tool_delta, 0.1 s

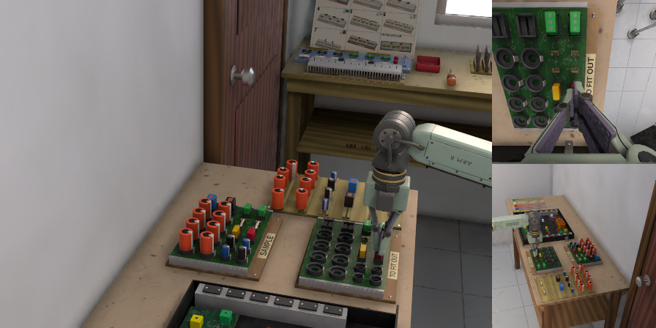R 292 754 1212, 0 100 0, 97 1 -25, 0. Base. Camera 809, 1 43 90, 100 -3 0

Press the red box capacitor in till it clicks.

R499501491500500500501 B500500500
